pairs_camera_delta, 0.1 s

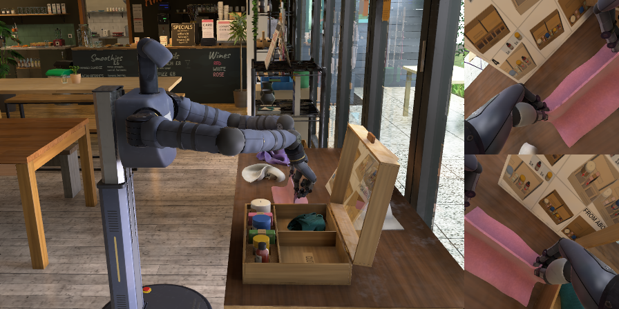R 253 148 1751, -31 91 27, 95 28 13, 0, tips 16 40 125, 25 51 126, 5 50 126, -10 43 56, -22 42 51. L 256 86 1955, -31 89 33, -94 -33 3, 0, tips 14 -42 126, 24 -53 126, 4 -52 126, -10 -43 56, -22 -42 51. Base. Camera 743, -2 -95 -30

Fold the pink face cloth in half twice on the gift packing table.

R: position x=-7 y=-9 z=-2 rotation rx=-0.1 ry=-0.2 rz=+0.7 thumb thumb_x=+1 thumb_y=+23 thumb_z=-10 index index_x=-4 index_y=-11 index_z=-5 middle middle_x=+0 middle_y=-13 middle_z=-7 ring ring_x=+0 ring_y=+0 ring_z=+0 little little_x=+0 little_y=+0 little_z=+0 | L: position x=-8 y=-9 z=-2 rotation rx=+0.2 ry=-0.1 rz=+0.5 thumb thumb_x=+4 thumb_y=-27 thumb_z=-10 index index_x=-3 index_y=+13 index_z=-6 middle middle_x=+1 middle_y=+11 middle_z=-6 ring ring_x=+0 ring_y=+0 ring_z=+0 little little_x=+0 little_y=+0 little_z=+0 | base forward=+0 left=+0 turn_left=+0.0
